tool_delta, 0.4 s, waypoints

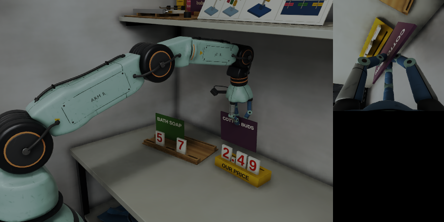R 274 408 1027, 12 99 12, 74 -17 66, 1, tips 0 -11 146, 6 4 146, -5 4 147. Base. Camera 1451, 0 34 94, 100 0 0

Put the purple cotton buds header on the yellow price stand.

R451489498501499505508t500517491i482489486m520487484 B500500500
